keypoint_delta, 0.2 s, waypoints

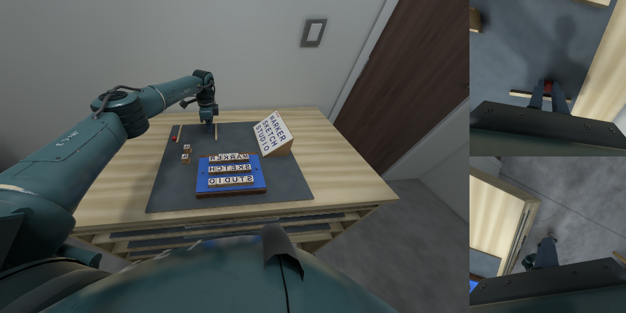R 490 278 144, 0 100 1, 69 1 -73, 0. L -110 413 571, 0 100 2, -4 -2 100, 16. Base. Head 12 46. Camera 437, 0 72 70, 100 0 0

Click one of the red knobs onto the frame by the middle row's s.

L502497497501500484499500516 B500500500
